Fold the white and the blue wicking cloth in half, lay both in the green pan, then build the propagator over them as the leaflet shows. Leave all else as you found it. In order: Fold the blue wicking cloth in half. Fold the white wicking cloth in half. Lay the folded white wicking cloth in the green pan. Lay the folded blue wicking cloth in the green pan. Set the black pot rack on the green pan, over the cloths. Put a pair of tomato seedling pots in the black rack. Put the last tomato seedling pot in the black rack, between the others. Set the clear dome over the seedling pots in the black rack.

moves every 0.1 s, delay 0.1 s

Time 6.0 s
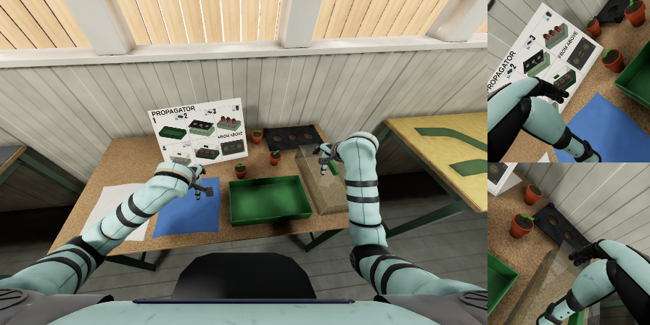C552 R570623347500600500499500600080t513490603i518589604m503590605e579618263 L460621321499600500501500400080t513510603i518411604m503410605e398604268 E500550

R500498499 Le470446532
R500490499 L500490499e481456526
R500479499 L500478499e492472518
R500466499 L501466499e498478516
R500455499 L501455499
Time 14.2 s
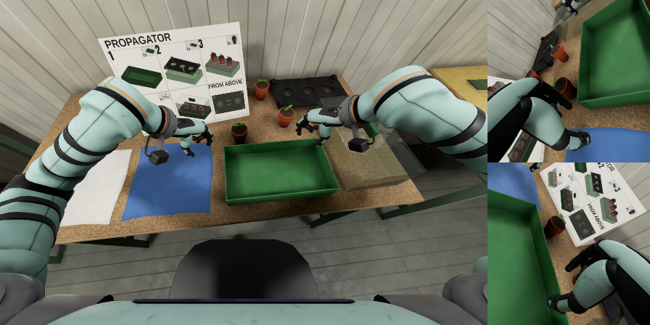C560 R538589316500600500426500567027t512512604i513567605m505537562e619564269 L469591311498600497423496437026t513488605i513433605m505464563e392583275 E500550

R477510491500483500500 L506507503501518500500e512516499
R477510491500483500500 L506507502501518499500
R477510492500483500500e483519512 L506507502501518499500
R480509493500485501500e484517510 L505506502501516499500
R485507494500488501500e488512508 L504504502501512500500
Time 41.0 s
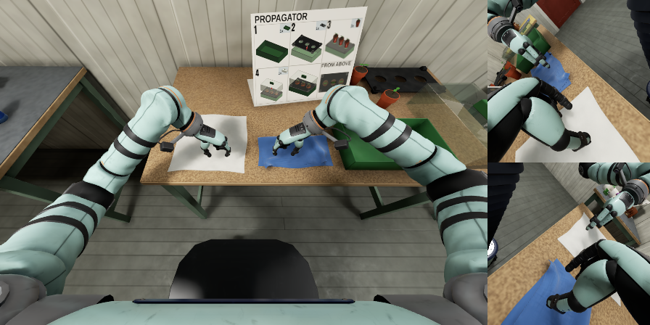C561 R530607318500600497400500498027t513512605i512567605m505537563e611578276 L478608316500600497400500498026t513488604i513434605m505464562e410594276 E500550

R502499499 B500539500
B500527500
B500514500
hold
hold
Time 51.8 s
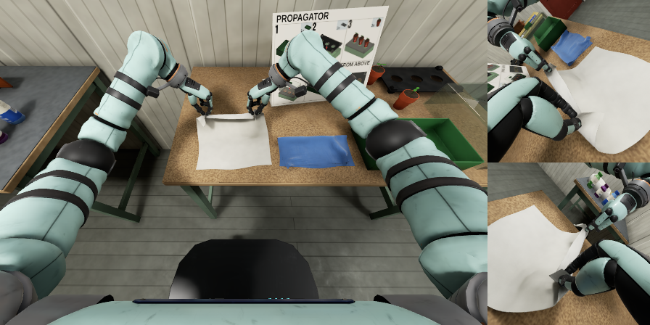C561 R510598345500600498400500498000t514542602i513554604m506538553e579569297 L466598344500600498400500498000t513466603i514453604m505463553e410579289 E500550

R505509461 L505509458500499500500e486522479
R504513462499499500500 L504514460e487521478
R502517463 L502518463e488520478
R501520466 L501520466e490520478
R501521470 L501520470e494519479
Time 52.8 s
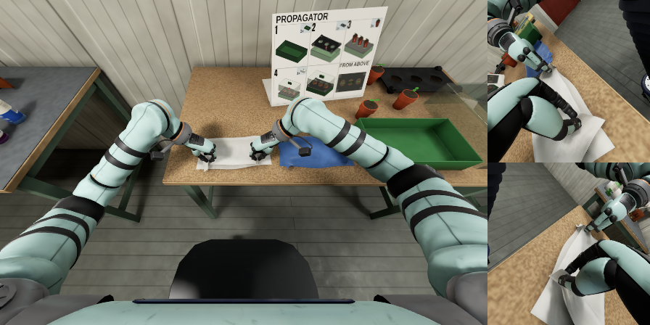C561 R511617317500600497400500497000t514542602i513554604m506538553e594586282 L469617315500600497400500497000t513466603i514453604m505463553e401599267 E500550

R496508496 L504508496
R496506497 L504506497
R498503498 L503503498
R500501498
hold
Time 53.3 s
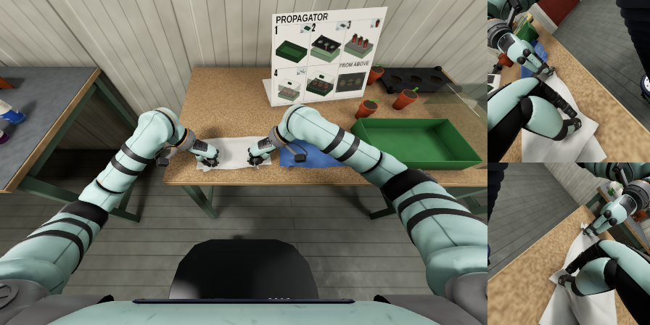C560 R509620316500600497400500497000t514542602i513554604m506538553e593588282 L470620314500600497400500497000t512466603i514453604m505463553e402601266 E500550

hold
hold
hold
hold
R501499500t500505498i501492498 L498500499t501494498i501507498
R503499500t499492501i500499499m500499503 L497500499t501504500i500497500m500500503
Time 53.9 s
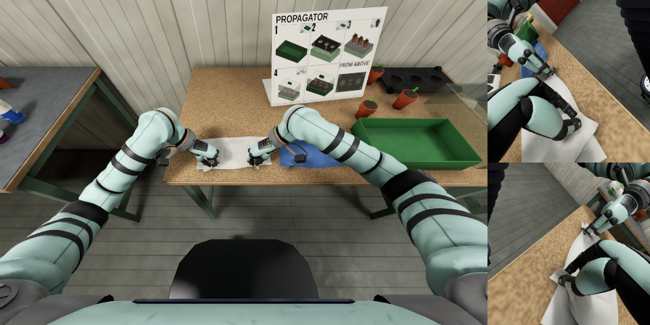C561 R510620316500600497400500497000t514542602i513554604m506538553e593588281 L470620314500600497400500497000t513466603i514453604m505463553e402601266 E500550

R504499499t499477503i500508501m500499507 L496500500t500516502i499486502m500501508
R503499499t499471502i499512501m500500507 L496500500t500522502i499481502m500501506
R503498499t500476501i500513501m500500505 L497499499t500521501i499481501
R503499499t500487500i500510501m500500504 L497499499t500517500i499484500m500500502
R503499500i500507500 L496500499t500513500i500487500m500500503
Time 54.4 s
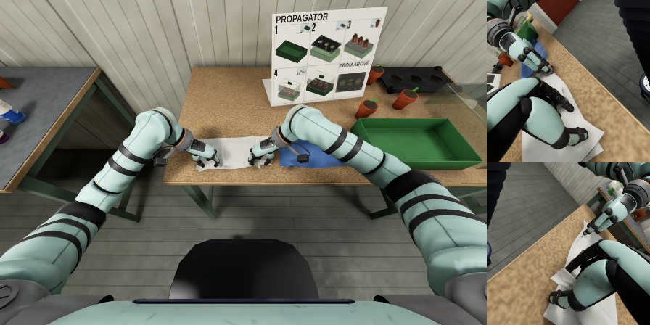C561 R511620316500600497400500497025t513514605i513566605m506537561e594588280 L468620314500600497400500497024t513486604i513435605m505464559e401600265 E500550

R503499500 L496500499t500509500i500491500
R503499499 L497499499
R503499499 L497499499t500503500
R504499499 L497499499t500493500i500503500
R504499499i499499500 L497499499t501485499i501512499m500500498
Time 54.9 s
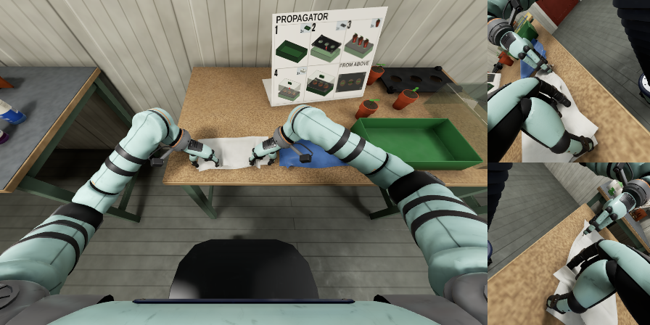C561 R513620316500600497400500497029t513512605i513571605m506537562e596587280 L466620314500600497400500497035t513494604i513427605m505464562e399600264 E500550

R503499500t500503500 L497499499t501480498i501518498m500500497
R503499500t500507499i500494500m500500499 L497499499
R504499499t500512498i501490499m500500497 L497499500m500500497
R503497499t501514498i502486499 L497498500t500497500i500503500m500500497
R502491499t500494500i500499500m500500501 L498491499t500500501i500500501e500498503
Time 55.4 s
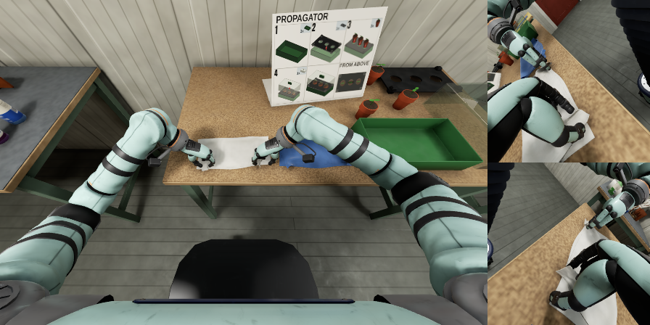C561 R515620316500600497400500497015t513522603i513562605m506537560e597587279 L465620314500600497400500497008t514475603i514444603m505464558e398599263 E500550

R501483499t500490501 L500483498t499502501m500500497e499494507
R500478499 L500478499t499509502i499493502m500500505e496489510
R500477499 L500477499t499513501i499489501e496487511
R500479499 L500479499e497489510
R500482499 L500482499
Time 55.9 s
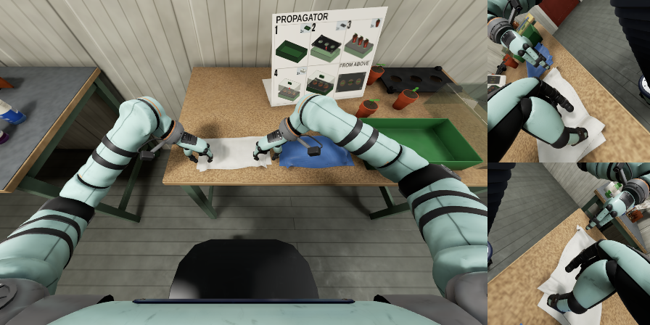C561 R515610316500600497400500497026t513513604i512566605m506537562e598581282 L464610314500600497400500497023t513485604i513435605m505464561e396594268 E500550

R500490499 L500489499
R500496499 Lm500500501
hold
hold
R500499510501500500500 L500499510
R501500522 L499500522
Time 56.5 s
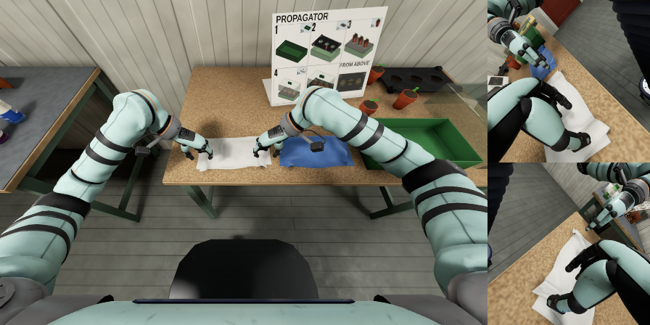C561 R515607319500600498400500497026t513512604i512566605m506537562e598579284 L464607317500600497400500497027t513488604i513433605m505464563e396592270 E500550

R501501533501500500500e484501510 L499501533501500500500
R500502540502500500500 L499502539502500500500
R500505540 L498505540502500500500
R501508536502500500500 L498508536502500500500e522500516
R501515525 L499514524
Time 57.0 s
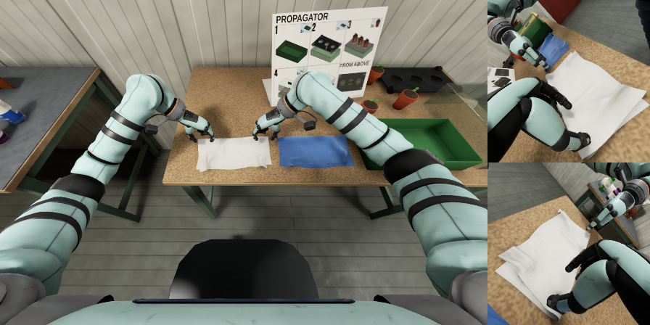C561 R515610338500600499400500497026t513512604i512566605m506537562e588579290 L463611336500600498400500497027t513488604i513433605m505464563e405590279 E500550

R500520513 L500520512
R500520504 L500520505
R500517500 L500517500
R500509499 L500509498
L500502499
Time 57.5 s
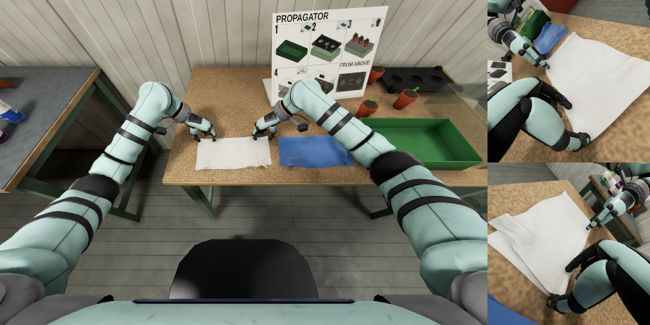C561 R515620342500600500400500497027t513512604i512566605m506537562e584583289 L463620339500600499400500497027t512488604i513433605m505464563e409594278 E500550

hold
L500500499501500500500
hold
hold
R499500499i501500500 L501500499
Rt500503500i501497500 L502500499t500497500i500503500
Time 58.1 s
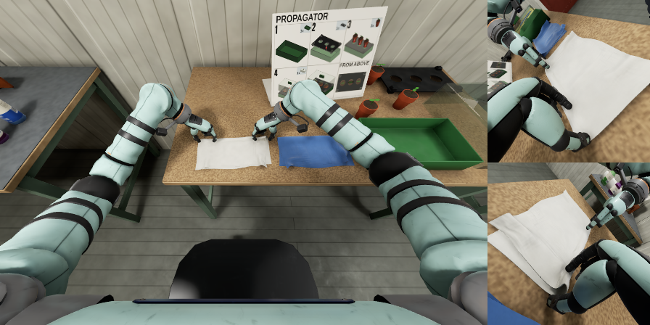C561 R515620342500600500400500497027t513512604i512566605m506537562e584583289 L463620340500600500400500497027t512488604i513433605m505464563e409594278 E500550

R499500499t500505500i500495500 Lt500495500i500505500
Rt500505500 Li500505500
Rt500504500
Rt500504500i500495500 Lt500499500i500505500
Li500505500
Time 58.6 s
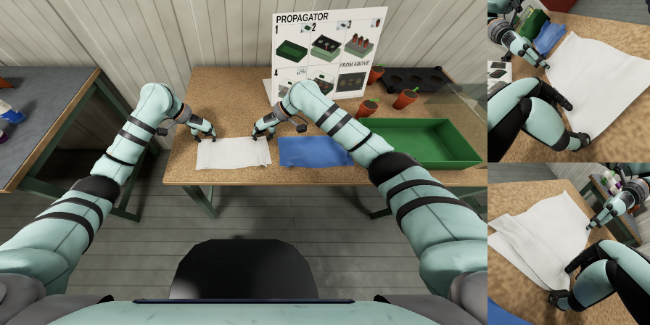C561 R515620342500600500400500497020t513517604i512564605m506537562e584583290 L463620340500600500400500497025t512488604i512437605m505464563e410594279 E500550

Rt500504500 Li500505500
Rt500504500i501495500 Li500506500
Ri501499500
Rt500504500 Li501507500
Rt499504500 L500501500i501504499
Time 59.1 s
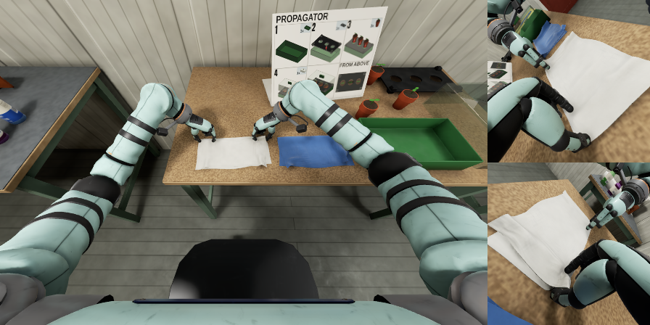C561 R515620342500600500400500497015t513522604i513564606m506537562e584583290 L464620340500600500400500497025t512489604i512439606m505464563e409594279 E500550

Ri500499500 Lt501492499i501509498m500500499
R500500499500500500500t500503500i500499500 Lt501487498i502514496m500500497
Rt500503500 Lt501483498i502516496
Rt500504500 Lm500500497
Lt501486498m500500497
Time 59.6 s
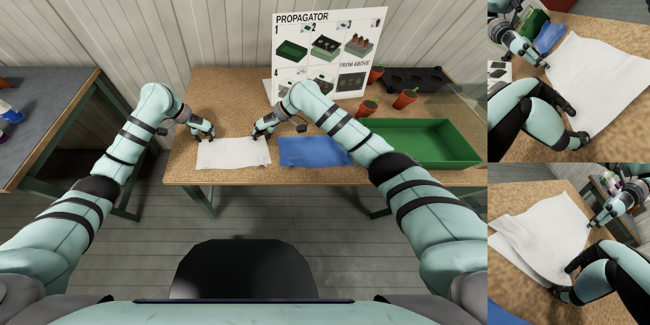C561 R515620342499600500400499497011t513526604i513563605m506537562e584583289 L463620340500600500400500497012t513483604i514454602m505464560e410594279 E500550

Rt500504500 Lt501488498i500504500
Rt500504500 Lt501489498i500504500m500500497
Rt500504500 Li501504499
Rt500504500 Lt500493498i501505498m500500497
Rt500504500 Lt500492498i501506498
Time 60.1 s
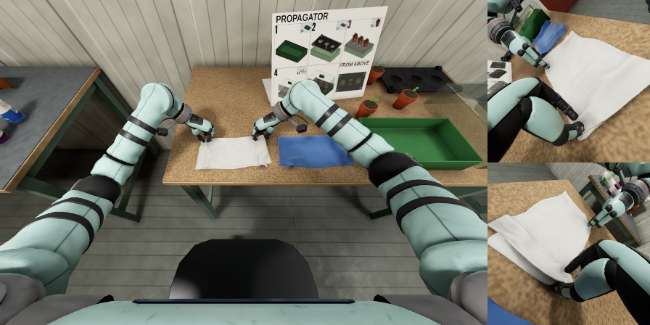C561 R514620342499600500400499497006t513531605i512564605m506537562e584583289 L464620340500600500400500497000t513473603i515458602m505464556e410594279 E500550

Rt500504500 Lm500500498
Rt500505500 Lm500499498
Rt500505500 Lt501492498i501507498
Rt500506500 Lt501491498
Rt500504498i500495499
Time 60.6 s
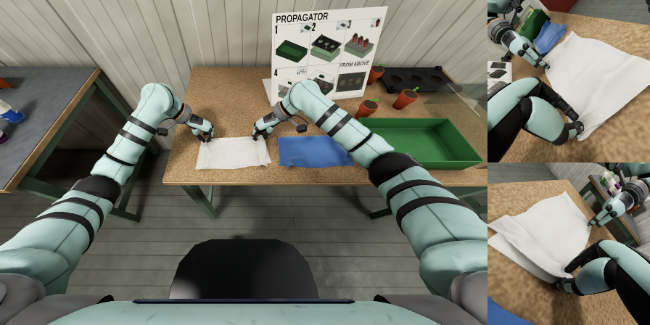C561 R515620342499600500400499497001t513537605i512564605m506537562e584583289 L464620340500600500400500497000t513472603i515459603m506463553e410594279 E500550

Rt501510496i501488498m500500498 Lt501490497i502508497
Rt501514495i502484497m500500497
Rt501511495i502485497 Li501509497
R501500500m500500497 Lt500490497
Rt501509496i502487497
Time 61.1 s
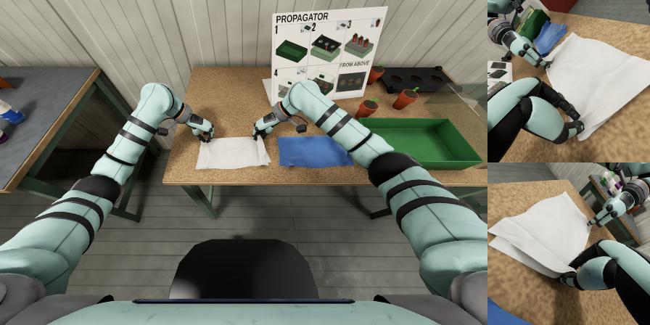C561 R514620342499600500400499497000t513545603i513558605m506537560e584583289 L464620340500600500400500497000t513472603i515459604m506463553e410594279 E500550

Rm500500497 Lt501489497i501510496
hold
Rm500500497 Lt501488497
R501498498i501487497 L499499498i502510496
R500488493 L499489493
R499476487m500500498 L499477486500499500500t501487496i502511495
